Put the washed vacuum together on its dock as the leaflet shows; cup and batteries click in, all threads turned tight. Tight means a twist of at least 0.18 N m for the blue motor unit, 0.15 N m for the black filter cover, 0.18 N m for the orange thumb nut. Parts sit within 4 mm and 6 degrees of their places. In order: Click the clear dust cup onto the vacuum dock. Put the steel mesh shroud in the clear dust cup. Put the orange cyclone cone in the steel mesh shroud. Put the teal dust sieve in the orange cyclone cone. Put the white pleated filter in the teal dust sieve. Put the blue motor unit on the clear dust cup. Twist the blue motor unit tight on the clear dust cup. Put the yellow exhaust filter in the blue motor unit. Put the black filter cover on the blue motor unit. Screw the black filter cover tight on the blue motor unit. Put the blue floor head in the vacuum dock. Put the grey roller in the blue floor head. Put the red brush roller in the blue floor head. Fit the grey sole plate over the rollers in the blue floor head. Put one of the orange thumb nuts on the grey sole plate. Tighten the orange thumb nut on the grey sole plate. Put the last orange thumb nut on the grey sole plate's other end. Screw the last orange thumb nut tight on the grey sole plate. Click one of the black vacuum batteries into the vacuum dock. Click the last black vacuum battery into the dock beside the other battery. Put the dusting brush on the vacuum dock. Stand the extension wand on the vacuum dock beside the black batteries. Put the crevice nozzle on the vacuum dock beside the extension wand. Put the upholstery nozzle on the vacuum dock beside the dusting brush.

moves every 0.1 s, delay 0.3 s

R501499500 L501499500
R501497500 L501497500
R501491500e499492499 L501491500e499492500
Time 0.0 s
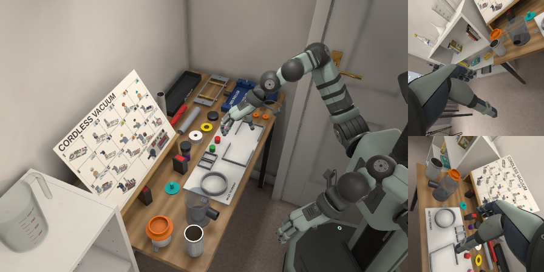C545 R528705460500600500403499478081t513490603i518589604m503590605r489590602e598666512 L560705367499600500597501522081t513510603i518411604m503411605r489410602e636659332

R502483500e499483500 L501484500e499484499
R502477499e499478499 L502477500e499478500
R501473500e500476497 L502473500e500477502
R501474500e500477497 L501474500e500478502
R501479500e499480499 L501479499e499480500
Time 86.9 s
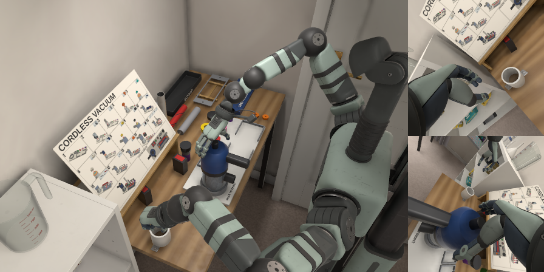C545 R508714450501600501424502436081t512480598i517599599m503600599r490599597e586644497 L465720379500600501591500458026t513480605i520442606m506442605r491466555e530665316

R502516500t500502502i500496503m500497503r500496502
R501508501t500504502i500494503m500495503r500494503
R501502501t500504502i500493504m500494503
Ri500493504m500494503r500496503
Rt500502501m500495503r500496502
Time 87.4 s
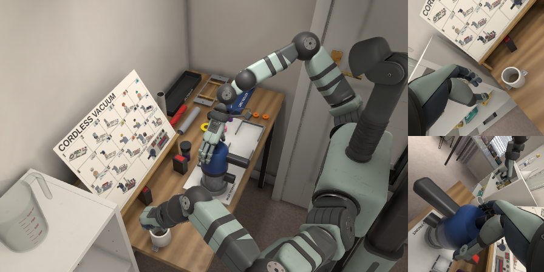C545 R508720450500600502448502415081t512481599i517597600m503598601r490597598e582648498 L465721379500600501591500459026t513480605i520442606m506442605r491466555e530665316

Ri501500500m500495502r500496502
Rt500499500m500495501r500494501
Rt500497499m500495501
Rt500502501i500496502m500499500r500496500
Rt500510503i499492503m500498501
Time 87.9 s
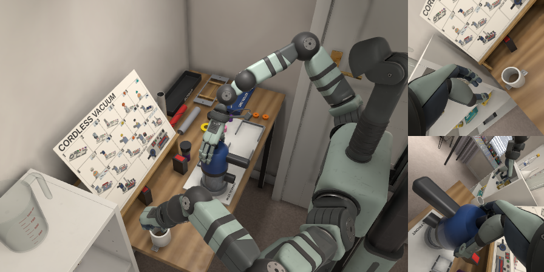C545 R508720450500600502447501415081t512484600i518593603m503590605r490590602e582648498 L465721379500600501591500459026t513480605i520442606m506442605r491466555e530665316

Rt501517505i499489504m500496501
Rt500516504i499488504m500494501
R501500501500505500500m500493501r500497501
R501500500500514500500i500487504e503500503
R502501501500525500500
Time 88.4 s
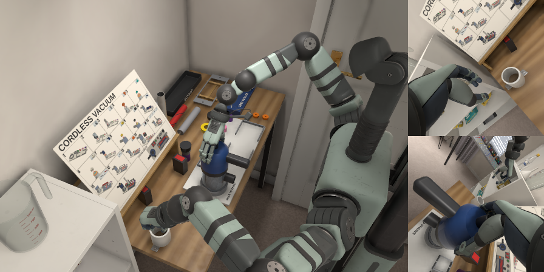C545 R508720450500600502447501415081t512487602i518593603m503590605r490586602e582648498 L465720379500600501591500458026t513480605i520442606m506442605r491466555e530665316

R502501501500536500500
R502501501501542500500
R502501501501544500500
R502501501501545500500
R502501501500545500500
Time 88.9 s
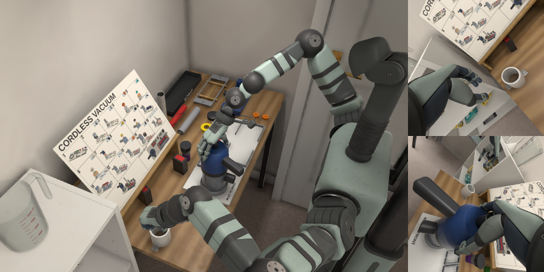C545 R508720450501600501416501445081t512487602i518591603m503589605r490585602e585645498 L465721379500600501591500459026t513480605i520442606m506442605r491466555e530665316

R502501501500539500500e487493465
R502501500501531500500
R502501500500520500500
R503501500500509500500
hold
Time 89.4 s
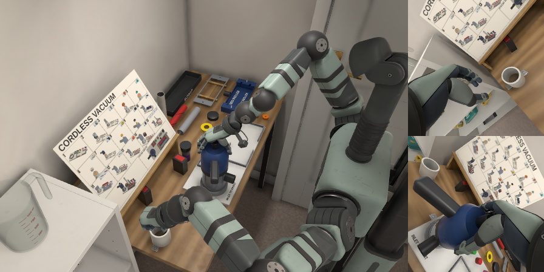C545 R508720450501600500402501519081t513487602i518592603m503590605r490585602e582638482 L465721379500600501591500459026t513480605i520442606m506442605r491466555e530665316

Rt499513502i499489503
hold
R502501500500510500500
R502500501500528500500
R502500500501531500500
R502500500501517500500
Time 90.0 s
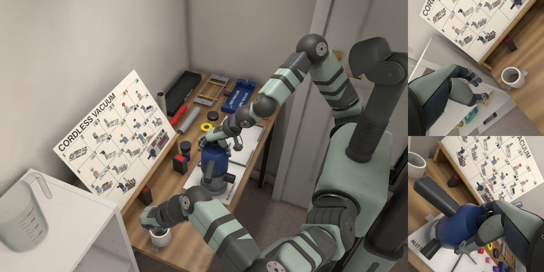C545 R508720450501600500405501532081t513488602i518592603m503590605r490585602e581637476 L465721379500600501591500458026t513480605i520442606m506442605r491466555e529665316

Rt503510502i497488503m499491501r500495501
R503500502499502500500t508510502
hold
Rt509511503m498491501
Rt504505502i498495502m499495501r500498501
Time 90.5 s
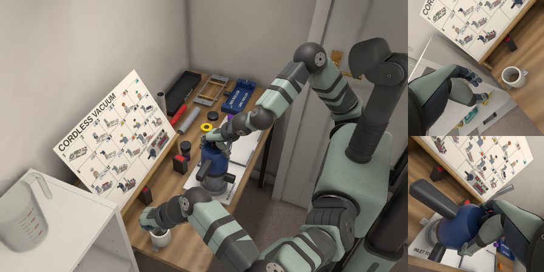C545 R508720450501600500420501560081t507489602i520591603m505591605r490587602e577638466 L465721379500600501591500459026t513480605i520442606m506442605r491466555e529665316

Rt499500500i500500501m500500501r500501500
Ri500501500m500501500
Rt500500499m500501499r500501500
R502500501t500499499i499499500m500501499r500501500
Ri499499500m500501499r500501500
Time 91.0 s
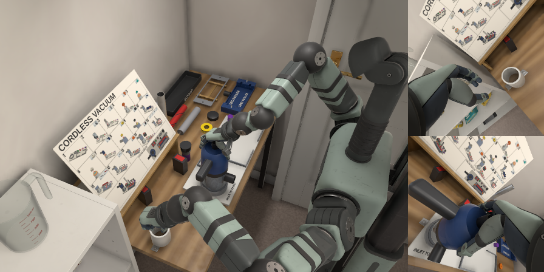C545 R508720450501600500420501561081t508487601i520592603m505591605r490587602e577638466 L465721379500600501591500458026t513480605i520442606m506442605r491466555e529665316

Rt501495498i499503497m500505497r500505498
Rt503493497i498506495m499507495r500509496
Rt503494498i497506495r500510494
R501499500t503497499i498503498
Rt504499500m499501499
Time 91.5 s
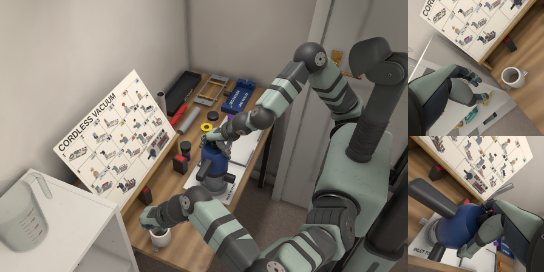C545 R508720450502600500421502562081t507486600i520594602m505594604r490590602e577638466 L465720379500600501591500458026t513480605i520442606m506442605r491466555e529665316

Rt504499500r499502499
R501494500t502498499i500501500m499501499r499502499
R501486500500499500500t502498499
R501478500t498500499r500501500
R501473501500499499500t499500499
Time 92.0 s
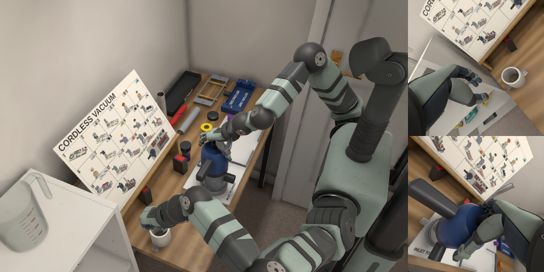C545 R508720450502600499421502562081t513480598i518599598m504600599r490600596e577638466 L465720379500600501591500458026t513480605i520442606m506442605r491466555e529665316

R501473501
R501476500500499499500
R501483500
R501492500
hold
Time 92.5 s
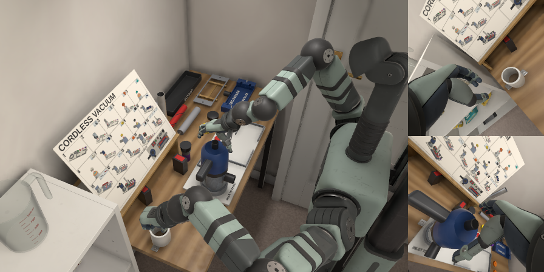C545 R508709450503600500421503561081t513479597i518600598m503601598r489601596e582634465 L465720379500600501591500458026t513480605i520442606m506442605r491466555e529665316

hold
hold
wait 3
R501501501
hold
hold
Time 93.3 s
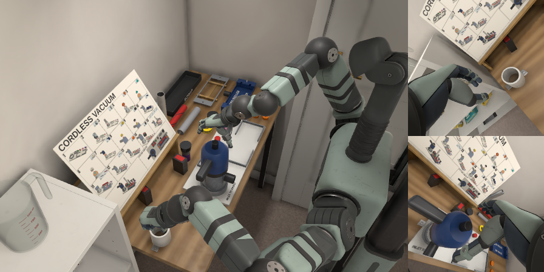C545 R508705450503600500420503560081t513479597i518600598m503601598r489601596e583633464 L465721379500600501591500458026t513480605i520442606m506442605r491466555e529665316

R502499500
Ri500499500
Rt500502502i500497502m500498501r500493502
Rt500506504i501493505m501495504r500466503
Rt502509506i502491506m502491506r501438482
Rt501509505i502491505m502491506r502443461
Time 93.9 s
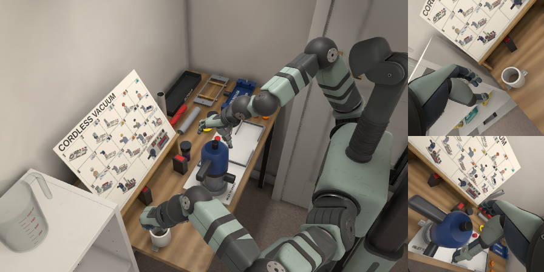C545 R508705450504600500420503560081t513479597i518600598m503601598r489601596e583633464 L465720379500600501591500458026t513480605i520442606m506442605r491466555e529665316

Rt500506503r501467461
hold
hold
Rm500499500r501500495
R504499505t499504501i500497501m500496500
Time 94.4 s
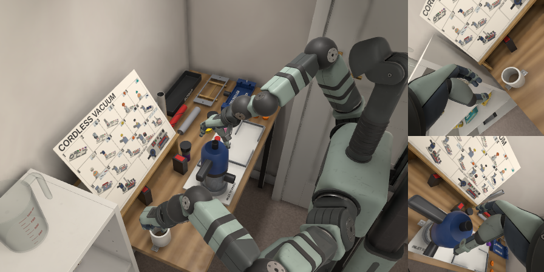C545 R508705450504600500420503560081t514488603i520590604m505591605r491535565e583633464 L465720379500600501591500459026t513480605i520442606m506442605r491466555e529665316

R509498512t499507502i500493501m500493500
R513501523500501500500t500510501i500490501m500490500
R516508534t500504501i500497500m500498500e507501529
R513516541500504500500t500508502i500496501m500496500r500500498
R507524544500508501500t500500499i500499500m500499500r499500500
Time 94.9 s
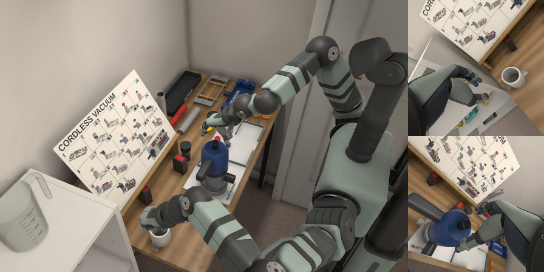C545 R509705452503600500420503560081t513492604i520586605m505587605r492534556e585633466 L465721379500600501591500459026t513480605i520442606m506442605r491466555e529665316

R502529543500511501500t500502500i500497500m500496500
R499532541500512501500t500499499i500499499r500500501
R496533541501514501500i500501500m500499500
R494533541501515501500t500507501i500497501m500496500r500500499
R494534541500515501500t500501500i500500499m500500499r500499500
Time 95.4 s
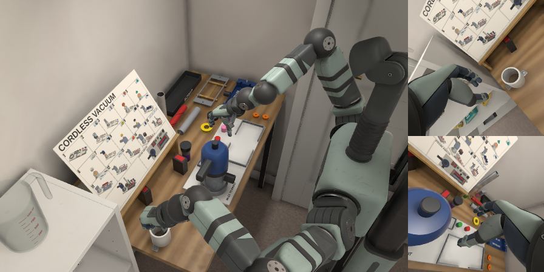C545 R514715474503600499427503569067t513500605i520579606m505580605r491534555e585635481 L465720379500600501591500458026t513480605i520442606m506442605r491466555e529665316

R493533540500515501500t500502500i500498500m500498500r500499500
R492532541501514501500t500508500i500496500m500496500r500500498
R492532541501513501500t500498499i500501500m500501500r500501500
R492532541501511501500t500497499
R492532541501508501500
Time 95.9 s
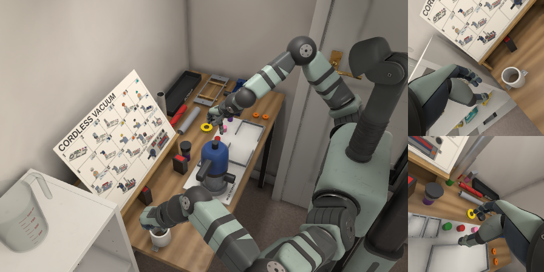C545 R510734496501600499449502586063t513502605i520577605m505578605r492533555e575647487 L465721379500600501591500459026t513480605i520442606m506442605r491466555e530665316

R492531540500504501500r500500501
R492530538i500501500
R494526532
R496521522
R498514512
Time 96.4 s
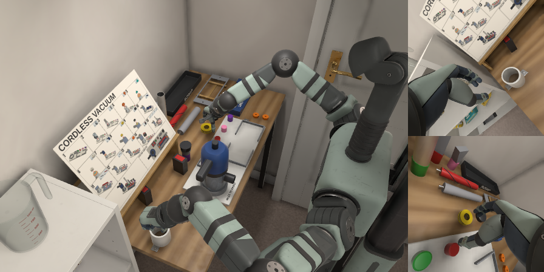C545 R505751519500600500465500594065t513500604i520578605m505578605r492534555e567662494 L465721379500600501591500459026t513480605i520442606m506442605r491466555e530665316

R500506504
hold
hold
hold
hold
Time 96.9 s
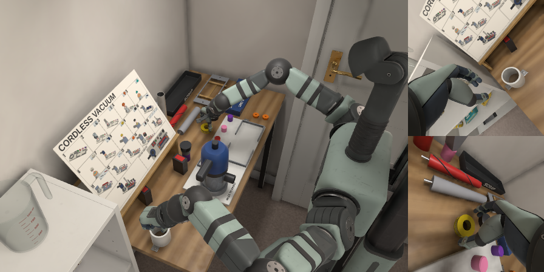C545 R502762529500600500465500594066t513500604i520579605m505578605r492534556e564671497 L465721379500600501591500458026t513480605i520442606m506442605r491466555e530665316

hold
R501499500
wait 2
R501505500500501500500t500502500m500499500
R501510501t500506500i500498500m500497500r500500499
R501513501t500501500i500499500m500498500r500499500
R500512501500500501500i500498500
R501507501t500498500
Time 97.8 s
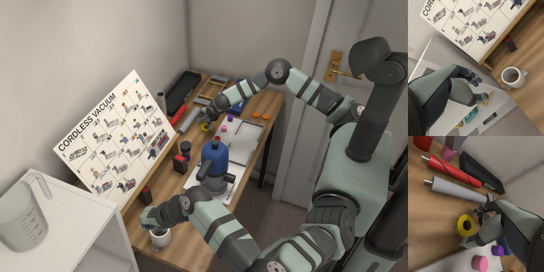C545 R502762529500600500465500594066t513500604i520579605m505578605r492534556e564672497 L465720379500600501591500459026t513480605i520442606m506442605r491466555e530665316

hold
Rr500501500
Rt500502500i500499500m500498500
Rt500505500i500495500m500495500
Rt500505500m500495500
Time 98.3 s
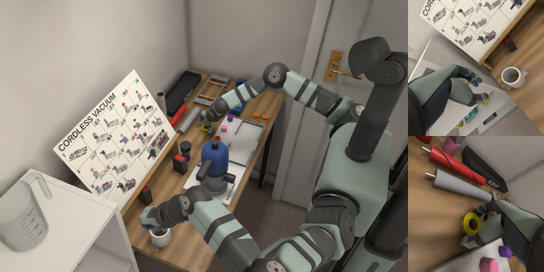C545 R502767529499600500466500594062t513502604i520577605m505576605r492533556e563675497 L465720379500600501591500458026t513480605i520442606m506442605r491466555e530665316

Rt500505500i500495500m500495500
Rt500505500i500495500m500495500
Rt500505500i500495500m500495500
Rt500505500i500495500m500495500
Rt500499500i500498500m500501500
Rt500505500m500499500
Rt500510499i500497499m500497499r500500498
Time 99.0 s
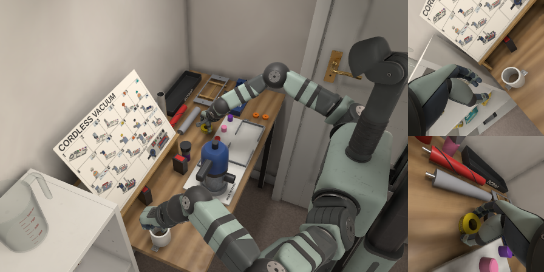C545 R502767529499600500465500594048t513508604i520569605m505569605r492534555e563675497 L465720379500600501591500459026t513480605i520442606m506442605r491466555e530665316

Rt501512499m500495499
Ri499495500m500494499r500500497
Ri499494500
Rr500500498
Rm500494499r500500498
R501498500
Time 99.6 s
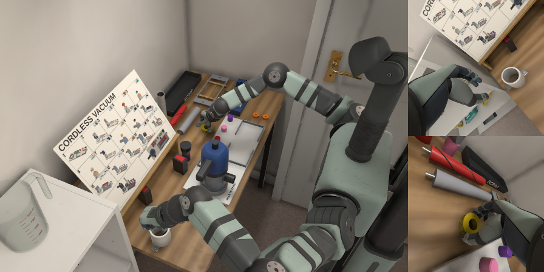C545 R502767529499600500465500594046t513510604i520568605m505569605r492534553e563675497 L465720379500600501591500458026t513480605i520442606m506442605r491466555e530665316

R501489497500499500500t500511499r500500498
R501479493500497500500
R501469486500494500500r500500498e508479500
R500462478500491500500
R500459472500489500500
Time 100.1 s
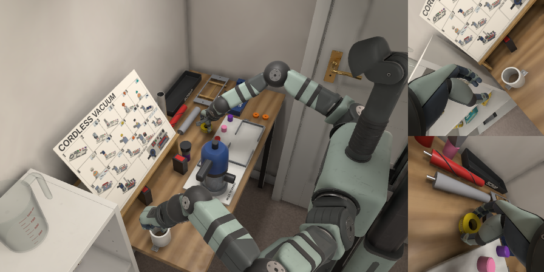C545 R501764529499600500464500593046t513510604i520568605m505569605r492534550e563674497 L465721379500600501591500458026t513480605i520442606m506442605r491466555e530665316

R500459468500487500500r500501498
R501460465500486500500
R501461464499485500500
R502462464499484500500
R503462464500484500500
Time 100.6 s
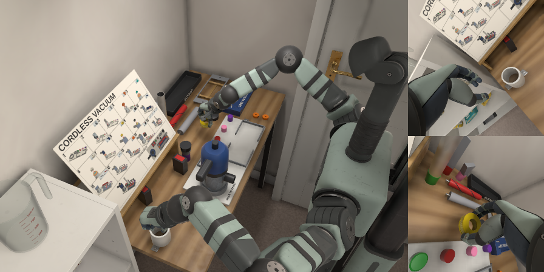C545 R501745516499600500449499586046t513510604i520568605m505569605r492534548e570658495 L465720379500600501591500459026t513480605i520442606m506442605r491466555e530665316

R503462463500484499500
R504462463500484499500
R506463463500485500500
R507464463499486500500
R508465462499487500500
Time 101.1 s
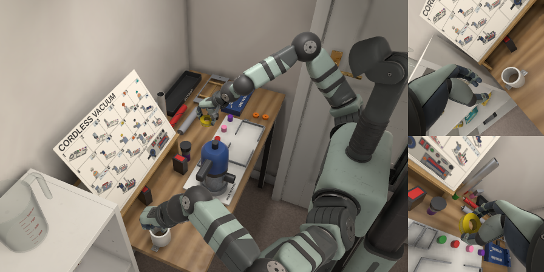C545 R502723494500600500424500565046t513510604i520568605m505569605r492535547e580643489 L465720379500600501591500458026t513480605i520442606m506442605r491466555e530665316

R508467460500488500500
R508470458500492500500e509490484
R508476456499495500500
R507486455
R506496458
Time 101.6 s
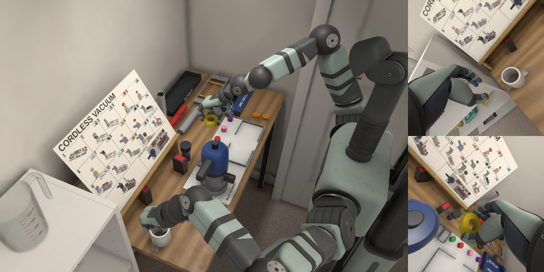C545 R505705475500600500411500546046t513510604i520568605m505569605r492535547e590633482 L465720379500600501591500458026t513480605i520442606m506442605r491466555e529665316

R504507470
R502514484500500500500
R502510494
R502503499
hold
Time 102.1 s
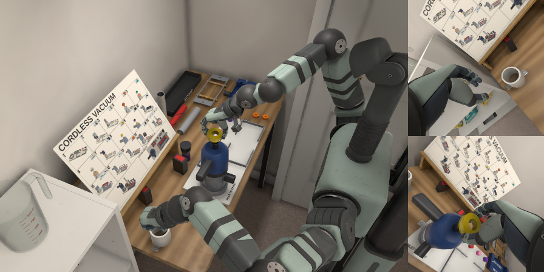C545 R508701451500600500409500542046t513510604i520568605m505569605r492535547e590630471 L465720379500600501591500459026t513480605i520442606m506442605r491466555e529665316

hold
R501500500
R501501500
R502503500500500501500
R502506500
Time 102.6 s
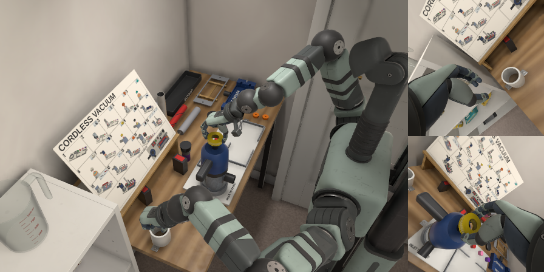C545 R508703450500600500409500541046t513510604i520568605m505569605r492535547e589631470 L465720379500600501591500458026t513480605i520442606m506442605r491466555e529665316

R502509500
R502513501
R501514501
R501513500
R502508500
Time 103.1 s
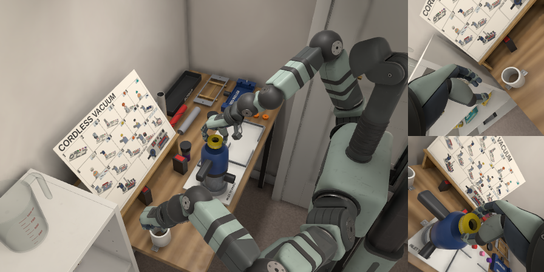C545 R508706450499600500409499541046t513510604i520568605m505569605r492535547e588631470 L465720379500600501591500459026t513480605i520442606m506442605r491466555e529665316

hold
hold
R501500501t500505500i500497500m500497500
Rt501500500i500499500m500499500
Rt500499500i500501500m500501500
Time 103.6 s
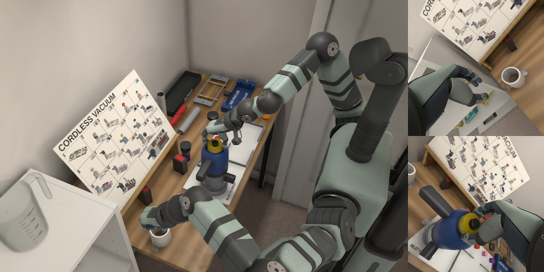C545 R508711450499600500409499541046t513510604i520568605m505569605r492535547e585633470 L465720379500600501591500458026t513480605i520442606m506442605r491466555e529665316

hold
Rt500499500i500502500m500502500
Ri500502500
Rt500495500i500505500m500505500
Rt500494500i500507500m500506500r500499504
hold
Rt500498500r500499505
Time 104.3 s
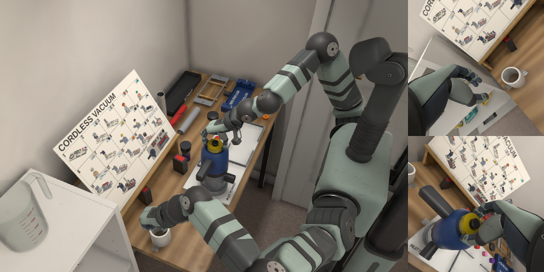C545 R508711450499600500409499541051t513507604i520570605m505571605r492535547e585633471 L465721379500600501591500459026t513480605i520442606m506442605r491466555e529665316

Rr500499505
hold
R501496500t500499500i500501500m500501500r500500503
R501489500
R501484500m500501500
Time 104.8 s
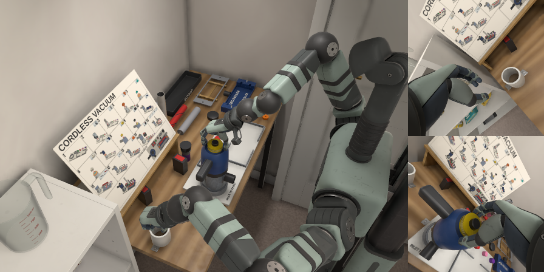C545 R508711450499600500409499541062t513502604i520577605m505576605r492534553e585633471 L465720379500600501591500458026t513480605i520442606m506442605r491466555e529665316

R502483500
R502487500
R501493501
hold
hold
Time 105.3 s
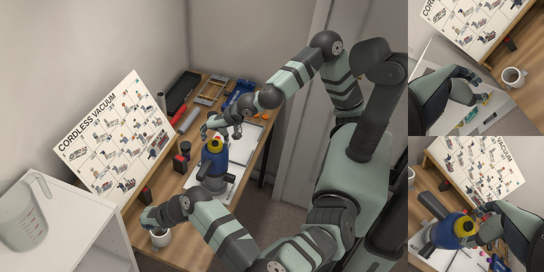C545 R508706450499600500409499541064t513501604i520577605m505577605r492534555e588631470 L465720379500600501591500459026t513480605i520442606m506442605r491466555e529665316

hold
hold
R505497509t500498500i500502500m500502500
R509495521
R512497535500502500500m500502500
R513502544500504500500
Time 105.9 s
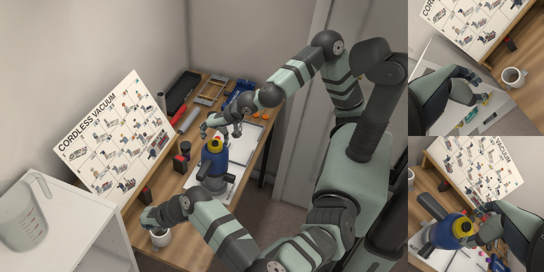C545 R508704450499600500409499541064t513501604i520577605m505577605r492534555e588631470 L465721379500600501591500459026t513480605i520442606m506442605r491466555e529665316

R511511548500506500500
R508519550500507500500e502510529
R504526548500508500500e496513528
R502530546501509500500e492515523
R501532545501509500500e488516520
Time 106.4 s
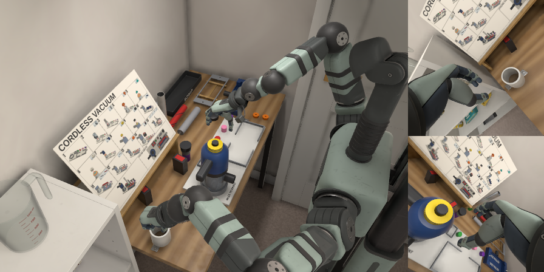C545 R513705469499600500411499546067t513499604i520579605m505579605r492534555e595631482 L465720379500600501591500458026t513480605i520442606m506442605r491466555e529665316

R499534544500510500500
R498534543500510501500
R498535543500510500500
R498533543500510500500
R498532544500510500500
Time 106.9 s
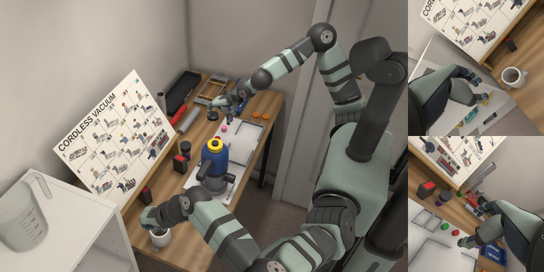C545 R513722494500600500420500561068t513499604i520579605m505579605r492534555e591639495 L465720379500600501591500458026t513480605i520442606m506442605r491466555e529665316

R498531545500510501500
R498530546501509501500
R499529547501508500500
R499528546500507500500
R499528544500505500500
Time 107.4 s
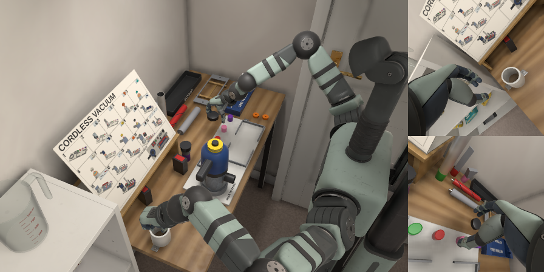C545 R511740519499600500433500575068t513499604i520579605m505579605r492534555e584651504 L465721379500600501591500459026t513480605i520442606m506442605r491466555e530665316

R499526541
R500522532500501501500
R500517521
R500509510
hold
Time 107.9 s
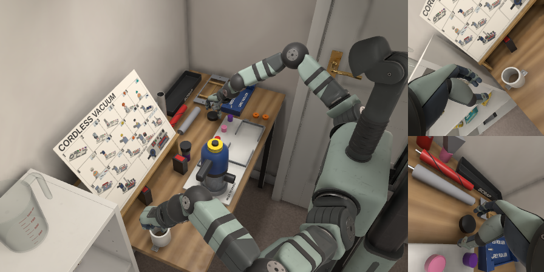C545 R510756544500600500442500581068t513499604i520579605m505579605r492534555e579666510 L465720379500600501591500459026t513480605i520442606m506442605r491466555e530665316

hold
hold
hold
R501505501t500501500
R501512502t500506501i500498500m500497500r500500499
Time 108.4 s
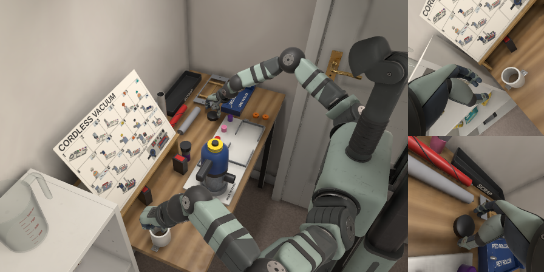C545 R510761549500600500442500582068t513499604i520579605m505579605r492534555e578670512 L465720379500600501591500459026t513480605i520442606m506442605r491466555e530665316

R501515501t500502500i500499500m500499500r500500501
R500513500t500503500m500499500r500500501
R500507500t500499500i500499500r500500501
hold
Rr500500499
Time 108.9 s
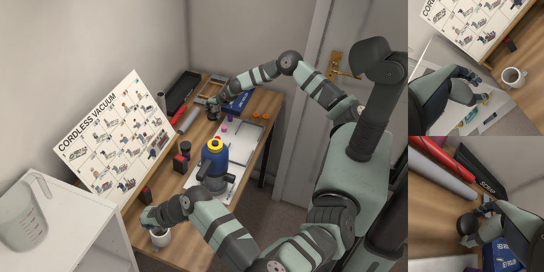C545 R510766550500600500442500582063t513502605i520578605m505578605r492534556e577673512 L465720379500600501591500459026t513480605i520442606m506442605r491466555e530665316

Rt500501500i500499500m500498500
Rt500503500i500496500m500495500
Ri500496500
Rt500503500i500495500m500495500
Rt500503500i500495500m500495500
Rt500503500i500495500m500495500
Rt500503500i500495500m500495500
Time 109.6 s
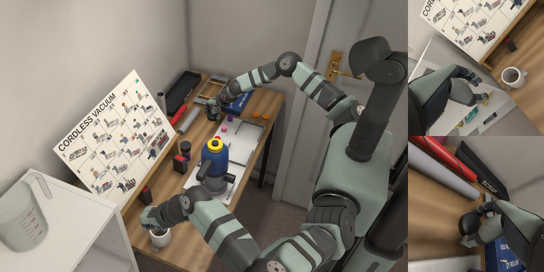C545 R510767550499600500442499582058t513504605i520574605m505574605r492534555e576675512 L465720379500600501591500458026t513480605i520442606m506442605r491466555e530665316

Rt500503500i500495500m500495500
Rt500499500i500495500m500499500
Rt500501500i500499500m500499500
Rt500507500i500498500m500498500r500500499
Rt500513499i499497499m500495498r500500497
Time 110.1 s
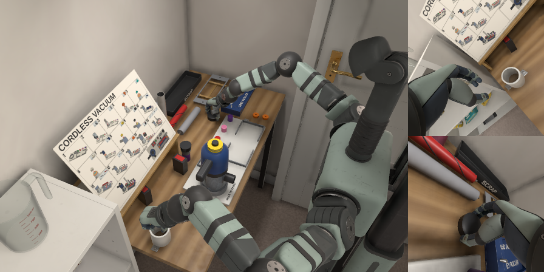C545 R509767550499600500442499582049t513506605i520567605m505568605r492534555e576675512 L465720379500600501591500459026t513480605i520442606m506442605r491466555e530665316

Rt501514499i499495499m500494498
Rt501514499i499493499m500492498
Rr500500498
Rr500500498
Rr500500498
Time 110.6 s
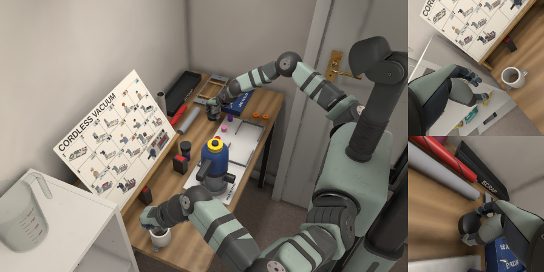C545 R509767550499600500442499582047t513508605i520567605m505568605r492534553e576675512 L465720379500600501591500458026t513480605i520442606m506442605r491466555e530665316

R501498499
R501489497500497500500t500513499r500500498
R500478493500493500500
R500470484500490500500e513480501
R499465475500486500500r500501498
R498465468500484500500
R498468465500483500500
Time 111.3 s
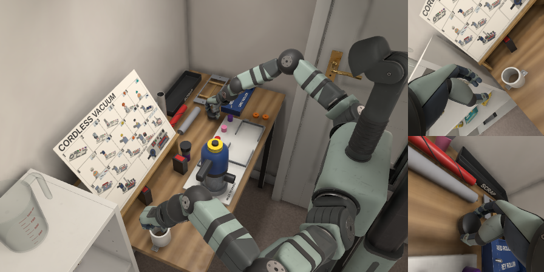C545 R509763548500600500438499579046t513508605i520566605m505567605r492534549e578671512 L465721379500600501591500458026t513480605i520442606m506442605r491466555e530665316

R498472465499482500500
R499473467499482500500r500501499
R500475469500482500500
R501476469500482500500
R501476470499482500500
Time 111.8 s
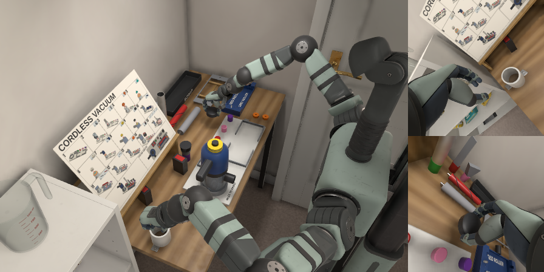C545 R508745532499600500418499557046t513508605i520566605m505567605r492535547e587657511 L465720379500600501591500459026t513480605i520442606m506442605r491466555e530665316

R501476471499482500500
R501476471500482500500
R502477471500483500500
R502478471499482500500
R502477472499482500500
